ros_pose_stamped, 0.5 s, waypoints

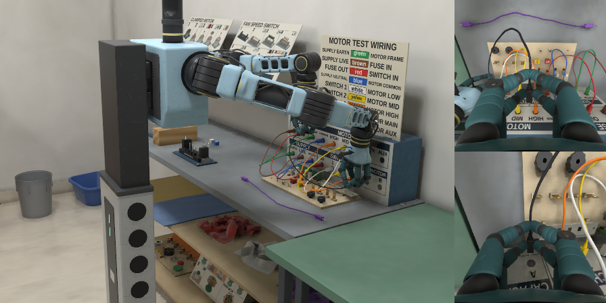R 566 -238 864, -1 14 -99, -8 99 14, 0, tips 18 -5 129, 19 5 130, -19 11 131, -19 -11 131. L 474 -91 1017, 0 0 -100, -7 100 0, 0, tips 19 4 129, 19 -6 130, -19 -12 131, -19 9 130. Base. Camera -540 -1528 1437, 44 86 -27, 89 -45 1
right_pose: {position: {x: 0.5662, y: -0.2378, z: 0.8641}, orientation: {x: 0.041, y: -0.997, z: -0.071, w: 0.003}}
right_gripper: {position: 0.0000}
right_thumb: {thumb_x: 0.0183, thumb_y: -0.0046, thumb_z: 0.1294}
right_index: {index_x: 0.0186, index_y: 0.0051, index_z: 0.1300}
right_middle: {middle_x: -0.0186, middle_y: 0.0107, middle_z: 0.1307}
right_ring: {ring_x: -0.0186, ring_y: -0.0106, ring_z: 0.1307}
left_pose: {position: {x: 0.4742, y: -0.0913, z: 1.0166}, orientation: {x: -0.037, y: 0.999, z: 0.002, w: 0.001}}
left_gripper: {position: 0.0000}
left_thumb: {thumb_x: 0.0187, thumb_y: 0.0040, thumb_z: 0.1293}
left_index: {index_x: 0.0186, index_y: -0.0056, index_z: 0.1301}
left_middle: {middle_x: -0.0186, middle_y: -0.0119, middle_z: 0.1307}
left_ring: {ring_x: -0.0186, ring_y: 0.0093, ring_z: 0.1304}
base: {forward: 0.0000, left: 0.0000, turn_left: 0.000}

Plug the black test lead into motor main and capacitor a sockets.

right_pose: {position: {x: 0.5830, y: -0.2345, z: 0.8640}, orientation: {x: 0.042, y: -0.997, z: -0.068, w: 0.000}}
right_thumb: {thumb_x: 0.0182, thumb_y: 0.0182, thumb_z: 0.1147}
right_index: {index_x: 0.0186, index_y: -0.0288, index_z: 0.1035}
right_middle: {middle_x: -0.0186, middle_y: -0.0271, middle_z: 0.1040}
right_ring: {ring_x: -0.0186, ring_y: 0.0270, ring_z: 0.1040}
left_pose: {position: {x: 0.4741, y: -0.0914, z: 1.0169}, orientation: {x: -0.037, y: 0.999, z: 0.002, w: 0.001}}
left_thumb: {thumb_x: 0.0187, thumb_y: -0.0183, thumb_z: 0.1142}
left_index: {index_x: 0.0186, index_y: 0.0292, index_z: 0.1032}
left_middle: {middle_x: -0.0186, middle_y: 0.0264, middle_z: 0.1039}
left_ring: {ring_x: -0.0186, ring_y: -0.0275, ring_z: 0.1036}
